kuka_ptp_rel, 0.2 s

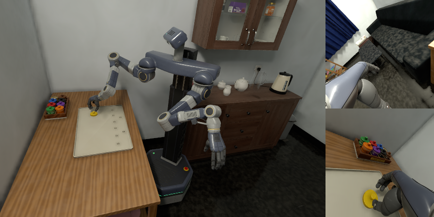R joints 86 97 -118 115 42 -86 126, 338 -505 57, 2 -17 -99, 10 -98 17, 31, tips 15 24 124, 24 70 125, 6 70 125, -10 41 66, -21 39 60. L joints -20 61 65 116 -46 -94 -36, 421 415 146, 0 -1 -100, -77 -64 0, 96, tips 15 12 123, 21 -106 124, 4 -106 125, -13 -107 122, -28 -104 102. Torso joints 517. Base. Camera 1164 498 817, -77 -39 -50, -50 86 9

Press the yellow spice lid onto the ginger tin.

R: GRIP(30.7)
